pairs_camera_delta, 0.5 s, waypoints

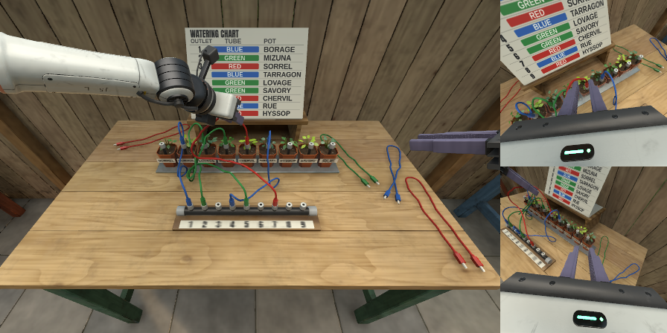R 380 -54 462, -45 -11 89, 84 -39 38, 24. L -44 -136 596, 33 3 94, 91 25 -33, 24. Base. Head 0 45. Camera 577, 0 -70 -71

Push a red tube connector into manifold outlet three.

R: position x=+0 y=+0 z=+0 rotation rx=+0.0 ry=+0.1 rz=+0.0 | L: position x=-68 y=+2 z=-11 rotation rx=-3.0 ry=-6.9 rz=-42.1
